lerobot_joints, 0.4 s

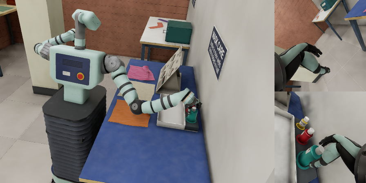R joints -29 39 96 82 103 -100 -6, 25 -766 111, 15 -11 -98, 78 -60 18, 66, tips 12 0 105, 18 78 105, 4 78 105. L joints 56 60 -25 134 91 -125 107, 481 201 169, 10 0 -99, -99 0 -10, 50, tips 12 -8 105, 18 -71 106, 3 -71 106. Torso joints 182. Base. Camera -1135 -657 911, 83 18 -53, 26 -96 7
{"right_j1.pos": -28.6, "right_j2.pos": 38.8, "right_j3.pos": 95.8, "right_j4.pos": 81.7, "right_j5.pos": 103.5, "right_j6.pos": -100.4, "right_j7.pos": -5.8, "right_grip.pos": 81, "right_thumb_x.pos": 12.1, "right_thumb_y.pos": 0.0, "right_thumb_z.pos": 104.5, "right_index_x.pos": 18.2, "right_index_y.pos": 78.3, "right_index_z.pos": 105.3, "right_middle_x.pos": 3.5, "right_middle_y.pos": 78.2, "right_middle_z.pos": 105.4, "left_j1.pos": 55.6, "left_j2.pos": 60.3, "left_j3.pos": -24.7, "left_j4.pos": 134.5, "left_j5.pos": 91.2, "left_j6.pos": -125.2, "left_j7.pos": 106.6, "left_grip.pos": 62, "left_thumb_x.pos": 12.1, "left_thumb_y.pos": -7.9, "left_thumb_z.pos": 104.8, "left_index_x.pos": 17.5, "left_index_y.pos": -70.7, "left_index_z.pos": 105.6, "left_middle_x.pos": 3.1, "left_middle_y.pos": -70.6, "left_middle_z.pos": 105.6, "t1.pos": 181.8, "forward.pos": 0.0, "left.pos": 0.0, "turn_left.pos": 0.0}

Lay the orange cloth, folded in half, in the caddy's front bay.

{"right_j1.pos": -32.9, "right_j2.pos": 42.6, "right_j3.pos": 98.0, "right_j4.pos": 82.0, "right_j5.pos": 107.8, "right_j6.pos": -103.3, "right_j7.pos": -0.4, "right_grip.pos": 82, "right_thumb_x.pos": 12.2, "right_thumb_y.pos": 0.2, "right_thumb_z.pos": 104.5, "right_index_x.pos": 18.2, "right_index_y.pos": 78.5, "right_index_z.pos": 105.2, "right_middle_x.pos": 3.6, "right_middle_y.pos": 78.1, "right_middle_z.pos": 105.4, "left_j1.pos": 55.4, "left_j2.pos": 60.1, "left_j3.pos": -24.7, "left_j4.pos": 134.4, "left_j5.pos": 91.0, "left_j6.pos": -125.1, "left_j7.pos": 106.5, "left_grip.pos": 63, "left_thumb_x.pos": 12.2, "left_thumb_y.pos": -8.3, "left_thumb_z.pos": 104.8, "left_index_x.pos": 17.5, "left_index_y.pos": -71.1, "left_index_z.pos": 105.5, "left_middle_x.pos": 3.2, "left_middle_y.pos": -70.7, "left_middle_z.pos": 105.6, "t1.pos": 182.6, "forward.pos": 0.0, "left.pos": 0.0, "turn_left.pos": 0.0}
